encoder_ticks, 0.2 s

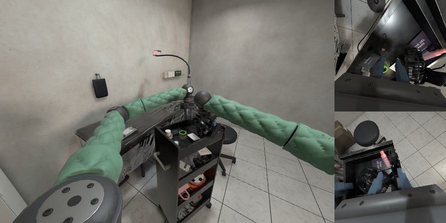R joints 90 -11 -81 79 -127 98 95, 756 395 949, 57 -2 -82, -14 -99 -7, 39. L joints 78 68 -67 87 -81 103 39, 769 577 907, -10 -23 -97, 33 -93 19, 28. Torso joints 499. Camera 122 79 1295, 61 70 -38, 75 -66 0
3073,1922,1123,2951,600,3163,3124,39,2941,2819,1290,3036,1130,3224,2495,28,499

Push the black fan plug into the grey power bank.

3038,1906,1154,2972,600,3093,3151,29,2924,2841,1286,3073,1081,3178,2456,28,499
